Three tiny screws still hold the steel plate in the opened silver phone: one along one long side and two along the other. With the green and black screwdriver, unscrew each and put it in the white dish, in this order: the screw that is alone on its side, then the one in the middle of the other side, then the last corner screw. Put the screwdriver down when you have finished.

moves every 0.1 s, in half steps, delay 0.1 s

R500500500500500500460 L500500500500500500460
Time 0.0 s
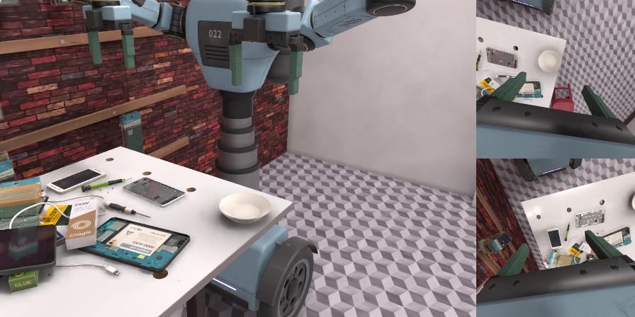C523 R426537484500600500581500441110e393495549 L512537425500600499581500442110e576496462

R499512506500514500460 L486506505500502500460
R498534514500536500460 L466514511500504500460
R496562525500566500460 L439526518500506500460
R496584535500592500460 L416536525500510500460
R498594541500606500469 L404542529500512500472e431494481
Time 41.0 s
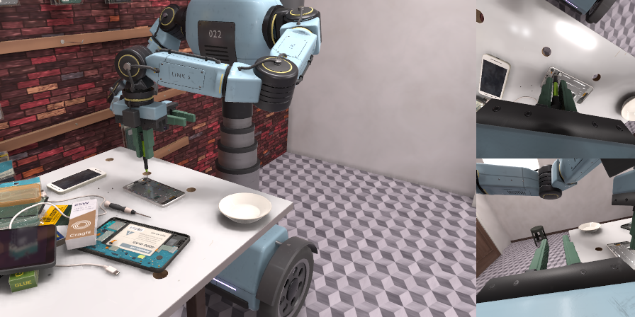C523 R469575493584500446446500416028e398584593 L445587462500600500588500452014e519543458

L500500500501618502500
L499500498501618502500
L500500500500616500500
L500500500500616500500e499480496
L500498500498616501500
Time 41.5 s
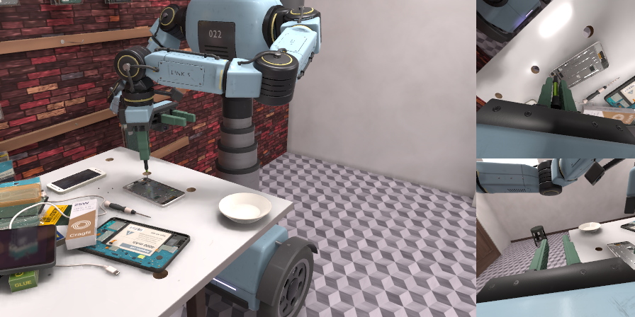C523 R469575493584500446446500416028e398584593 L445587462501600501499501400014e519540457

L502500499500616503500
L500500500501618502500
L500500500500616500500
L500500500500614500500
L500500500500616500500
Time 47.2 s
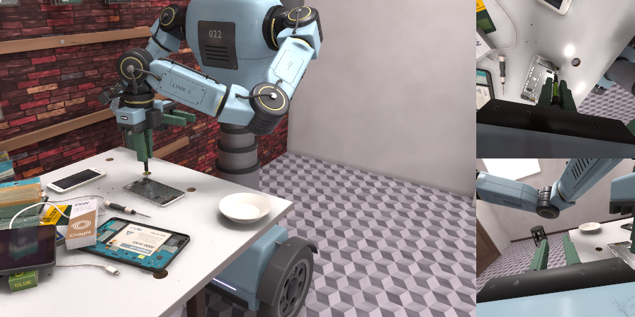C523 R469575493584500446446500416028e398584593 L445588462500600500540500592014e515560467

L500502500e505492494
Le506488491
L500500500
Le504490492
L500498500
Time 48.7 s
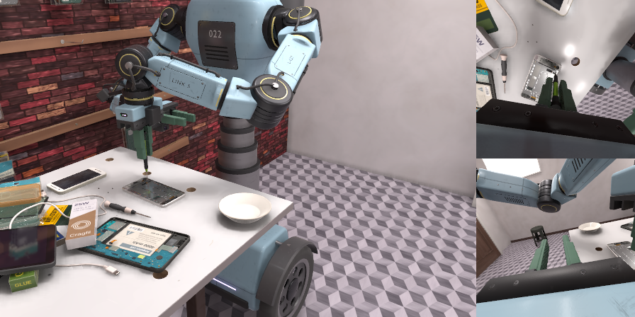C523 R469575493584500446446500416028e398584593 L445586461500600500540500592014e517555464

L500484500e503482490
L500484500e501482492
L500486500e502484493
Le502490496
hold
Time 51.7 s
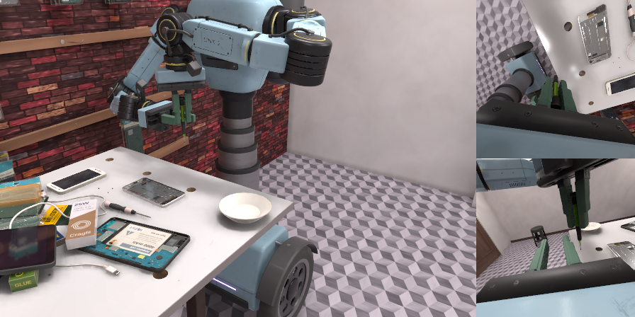C523 R469575493584500446446500416028e398584593 L466571480500600500402500479014e534529452

L520494520501610502500
L519494526501600502500
L511496542500562500500
L498498554
L477500547
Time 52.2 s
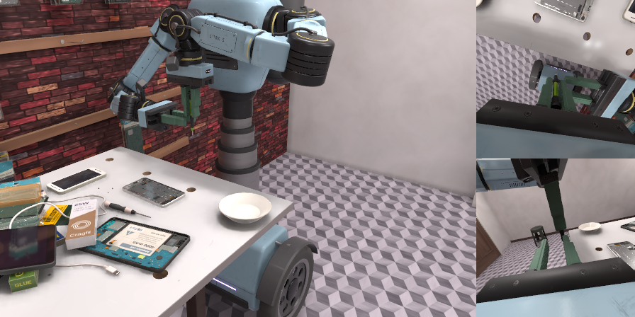C523 R469575493584500446446500416028e398584593 L470569488500600499416500554014e535529452

L467500532502500499500
L470500520
L482500513
L492500506
hold
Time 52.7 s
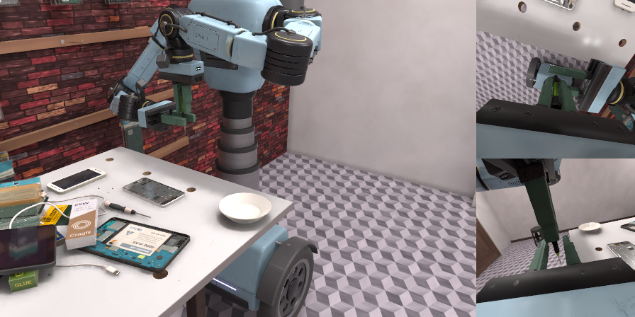C523 R469575493584500446446500416028e398584593 L464569495501600500416501554014e525529454

hold
hold
R500500500500500500472
hold
hold
hold
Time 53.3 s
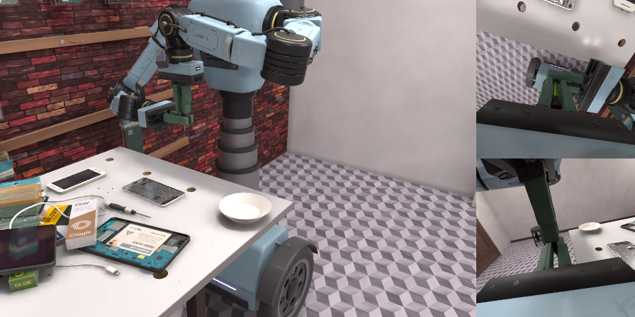C523 R469575493584500446446500416008e398584593 L464569495501600500416501554014e525529454

hold
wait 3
L500500500500500500514
hold
hold
hold
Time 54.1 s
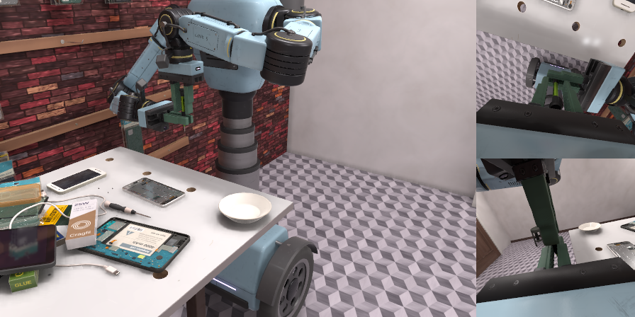C523 R469575493584500446446500416008e398584593 L464569495501600500416501554028e525529454

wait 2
R500500500510500493500 L500498500e503486498
R500500500530500480500 L500492500e505480496
R500500500554500465500 L501488502e505478496
R500500500574500452500 L504486505e503474498
R500502500585500447500e470474490 L507488512e502478499
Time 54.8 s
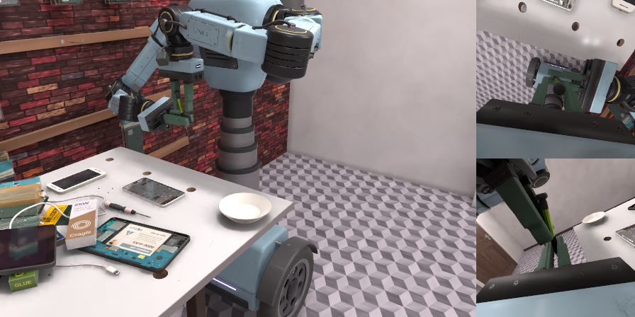C523 R469575493584500446449534421008e397583593 L464568496500600500416500554028e525526454

R500500500588500444500 L512492523
R501500502585498444500 L519498528
R500498500584498445500 L520500530
R500502500576500451500 L517510527
R499500498560500463500 L510518517
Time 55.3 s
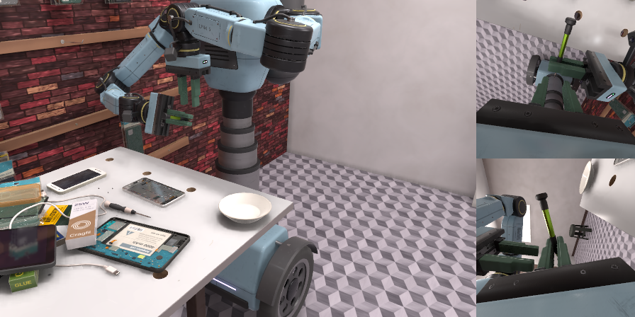C523 R469575493584499446486596477008e390576590 L469567502500600500416500554028e525523454

R500500500538500477500 L504516509
R500500500517500490500 L502508503
hold
R500500500500500500500
R500500500
L500506500500500500486
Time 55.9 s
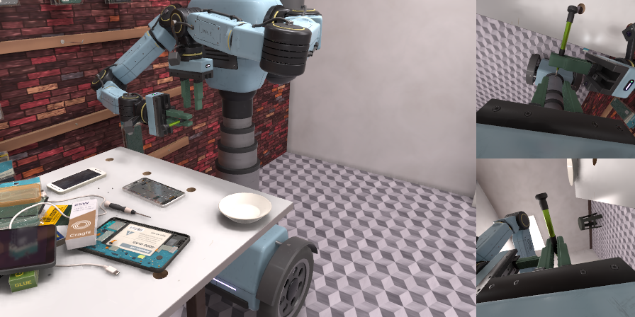C523 R469575493584500446500600500008e387573589 L470569504500600500416501554028e524525454

L503514500
L503522500
L503522500
L500518500
L500512500
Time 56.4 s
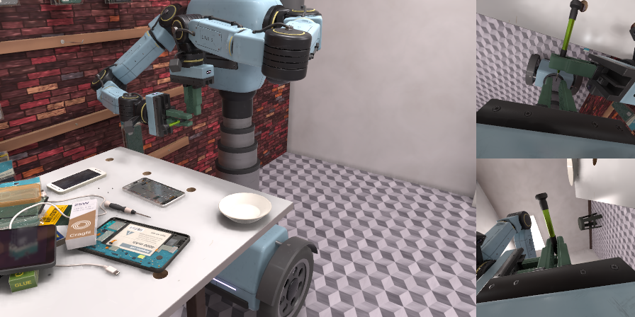C523 R469575493584500446500600500008e387573589 L470573504500600500416501554014e525527454

L500508500
hold
hold
hold
L499500498500500500497
L499500498500500500496
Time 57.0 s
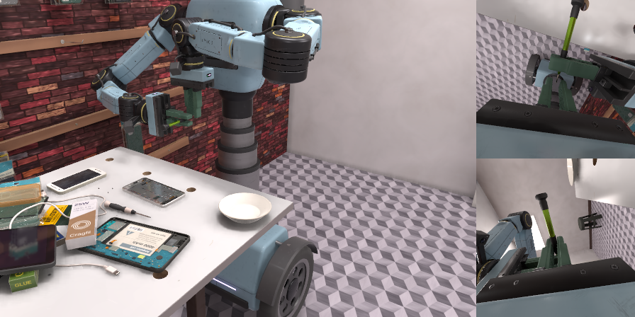C523 R469575493584500446500600500008e387573589 L470575504500600500416501554014e525528454

hold
L500500500500500500497
hold
L500500500500500500497
hold
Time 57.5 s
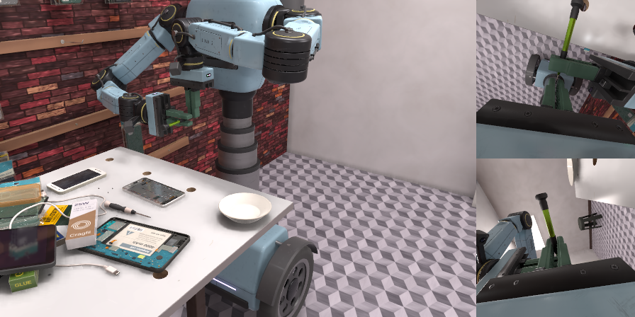C523 R469575493584500446500600500008e387573589 L470575504500600500416500554002e525528454

hold
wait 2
L502500503500500500508
L506500508
L507500510
L508498511500500500508
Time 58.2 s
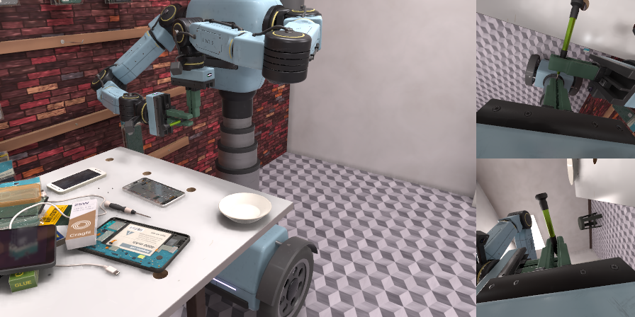C523 R469575494584500446500600500008e387573589 L470575504500600499416500554002e525528454

L511494512
L514488509502502499508
L518474497
L524462482500500500500
L532466459
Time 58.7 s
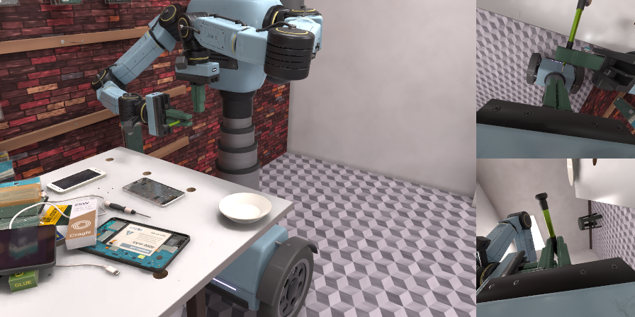C523 R469575493584500446500600500008e387573589 L474571505500600500416500555002e526527453

L536480438
L536500418
L536516404
L534526398
L533528396
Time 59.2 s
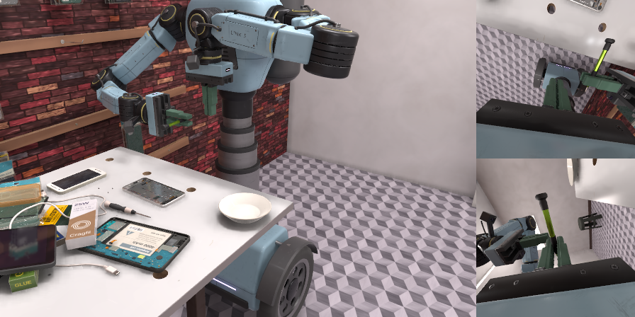C523 R469575493584500446500600500008e387573589 L483569485500600500416500555002e547525451

L531528395
R500500500497500502500 L533526396e561500512
R500500500480500513500 L533526396
R500500500457500527500 L531526395
R500500500435500540500 L531528397
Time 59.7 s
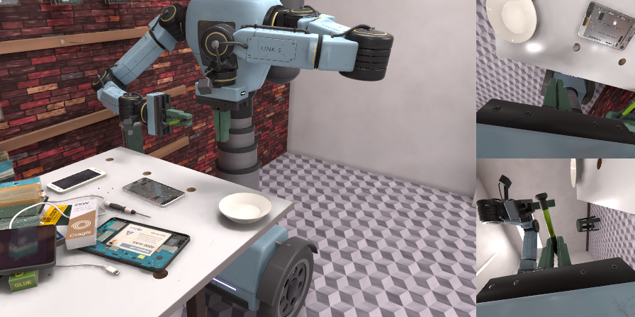C523 R469575494584500446493599490008e388573589 L492576457500600500416500555002e565527454

R500500500421500551500 L533528396
R500500500413500554500 L533528396
R500498500412500556500 L529526399
R500500500413502554500 L526530411
R500500500419502552500 L520536430
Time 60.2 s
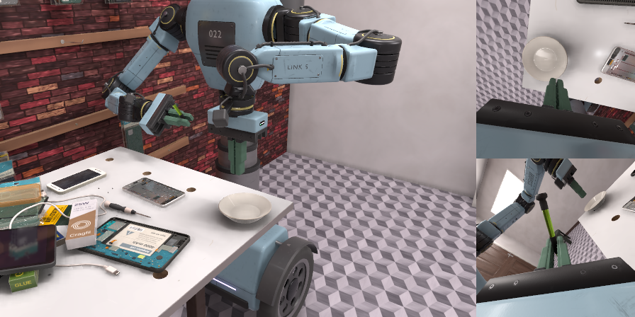C523 R469575493584500446454553428008e394581592 L500584429500600501416500555002e571529455

R500500500432500543500 L512544459
R500500500451500531500 L502548486
R500500500473500517500 L498532501
L500512503
hold
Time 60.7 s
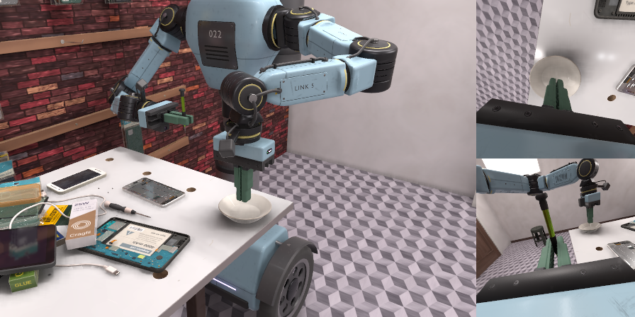C523 R469575494584500446446500416008e399585593 L502594422500600500416500555002e569533455

hold
L500508500
L500516500
L501524502e500500500
L501526502
L500520500
